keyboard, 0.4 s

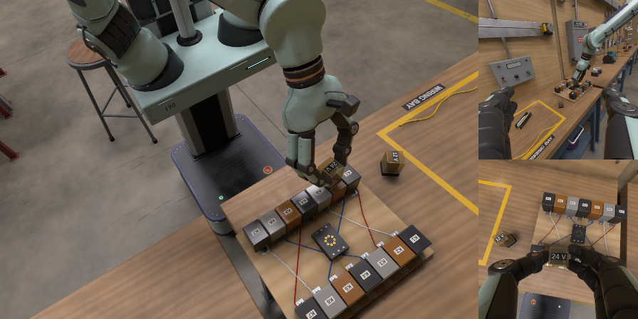R 105 477 308, 25 91 -33, -79 0 -61, 28, tips 0 -25 175, 15 26 178, -15 25 177. L 317 309 706, -21 15 -97, -97 9 23, 152, tips 0 92 177, 15 -91 178, -15 -91 178. Camera 1513, -11 81 58, 99 13 0

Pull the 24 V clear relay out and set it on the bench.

R> d5 f32 w69 q5 x15
